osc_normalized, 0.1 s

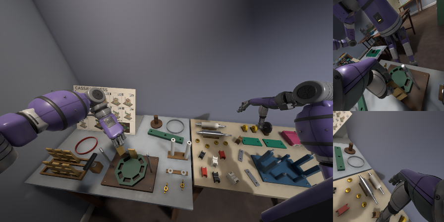R 387 -512 239, 0 0 -100, 100 0 0, 96, tips 15 -12 123, 21 106 124, 4 106 125, -13 107 122. L 485 106 161, 0 -1 -100, 86 51 0, 6, tips 15 -34 124, 24 -55 125, 6 -55 125, -10 -40 65. Base. Camera 139 -25 605, 73 -22 -65, -29 -96 0

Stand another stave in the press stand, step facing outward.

[0.000, 0.000, 0.000, 0.000, 0.000, 0.000, -1.00, 0.000, 0.000, 0.000, 0.000, 0.000, 0.000, 0.000, 0.000, 0.000, 0.000, 0.000, 0.000, -0.032, -0.022, -0.030, -0.004, -0.009, -0.048, 0.90, 0.000, 0.000, 0.000, 0.000, 0.000, 0.000, 0.000, 0.000, 0.000, 0.000, 0.000, 0.000, 0.000, 0.000, 0.000]
